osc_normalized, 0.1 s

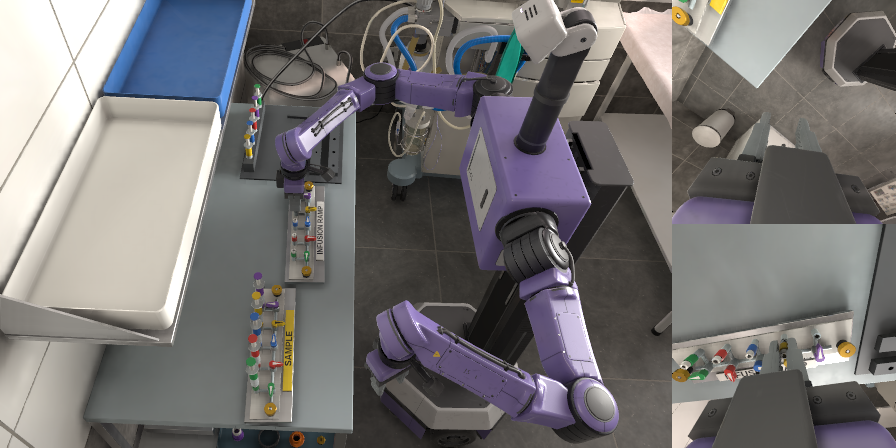R 563 -91 62, 0 0 -100, 1 -100 0, 12. L 357 441 162, 0 0 -100, -86 -52 0, 38. Camera 496 864 1159, -3 -63 -78, -100 0 4

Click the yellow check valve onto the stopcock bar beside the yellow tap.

[0.000, -0.002, -0.022, 0.000, 0.000, 0.000, 0.99, 0.000, 0.000, 0.000, 0.000, 0.000, 0.000, 0.19]
